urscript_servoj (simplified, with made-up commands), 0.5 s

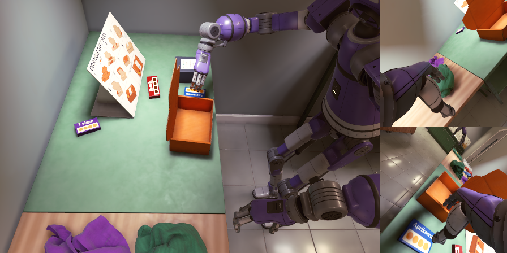R joints 57 50 -37 89 85 -68 -64, 521 -237 918, 21 -4 -98, 20 98 0, 79, tips 15 0 124, 21 94 126, 4 94 125, -12 94 122. L joints 74 90 -64 101 89 -40 -13, 470 454 1009, 10 11 -99, -94 35 -5, 76, tips 15 -1 124, 21 -92 125, 4 -93 125, -12 -93 122. Torso joints 479. Base. Camera 729 719 1773, -12 -63 -77, -99 12 6
right: servoj([1.0034, 0.8649, -0.6381, 1.5525, 1.4797, -1.1814, -1.1214])
right: rq_move(46)
right: set_thumb([0.015, 0.000, 0.124])
right: set_index([0.021, 0.094, 0.126])
right: set_middle([0.004, 0.094, 0.125])
right: set_ring([-0.012, 0.094, 0.122])
left: servoj([1.2998, 1.5785, -1.1127, 1.7566, 1.5499, -0.7053, -0.2231])
left: rq_move(52)
left: set_thumb([0.015, -0.001, 0.124])
left: set_index([0.021, -0.092, 0.125])
left: set_middle([0.004, -0.093, 0.125])
left: set_ring([-0.012, -0.093, 0.122])
set_torso([0.479])
set_base([0.000, 0.000, 0.0000])

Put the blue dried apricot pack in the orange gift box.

right: servoj([1.1168, 0.7988, -0.6581, 1.2425, 1.5900, -1.3913, -1.2187])
right: rq_move(42)
left: set_thumb([0.015, -0.002, 0.124])
left: set_middle([0.004, -0.092, 0.125])
set_base([0.000, 0.000, 0.0001])
